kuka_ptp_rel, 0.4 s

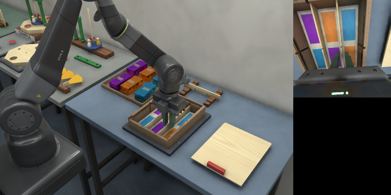R joints 28 43 94 0 43 -27, 440 -278 38, 0 0 -100, -3 -100 0, 18. Torso joints 434. Base. Camera -235 -764 768, 61 53 -59, 63 -77 -4

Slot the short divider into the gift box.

PTP_REL {A1 -1.42, A2 -3.40, A3 -4.10, A4 0.17, A5 7.31, A6 8.13}
